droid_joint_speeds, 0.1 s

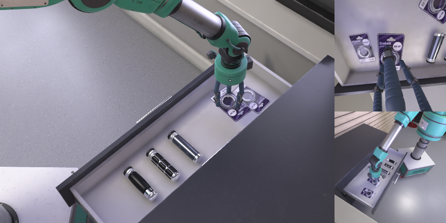R joints -28 74 28 39 0 39 33, 812 415 95, 0 0 -100, -8 -100 0, 62. Torso joints 138. Camera 726 -460 1307, -8 56 -82, 100 5 -7

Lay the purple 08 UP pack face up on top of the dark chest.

[0.07, -0.44, 0.13, 0.32, 0.00, -0.01, -0.07, 0.54, 0.000]
